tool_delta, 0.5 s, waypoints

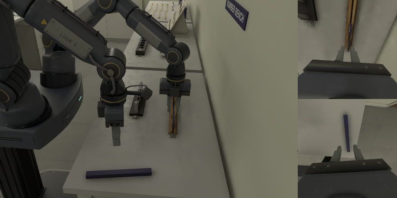R -85 471 590, 0 100 0, 9 0 -100, 38. L 102 534 843, -1 100 0, 100 1 -9, 20. Base. Camera 628, 1 50 86, 100 -2 0

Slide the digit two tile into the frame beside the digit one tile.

R500500500 L495505510499500500500
